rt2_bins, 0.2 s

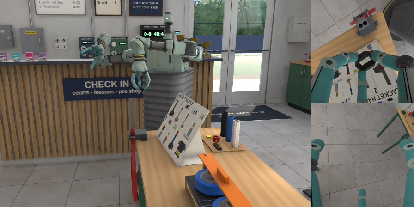R 391 -410 440, 81 7 -59, 3 -100 -8, 142, tips 0 -82 147, 71 41 147, -71 41 147. L 547 36 317, -1 2 -100, -84 -55 -1, 32, tips 0 27 146, 15 -9 146, -24 -14 147. Base. Camera 1853 718 598, -88 -40 -25, -41 91 -1

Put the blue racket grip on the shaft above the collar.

0 128 128 128 128 128 128 0 128 128 128 128 128 128 128 128 128 130 109 112 132 136 129 224 128 128 128 128 128 128 128 128 128 128 128 128
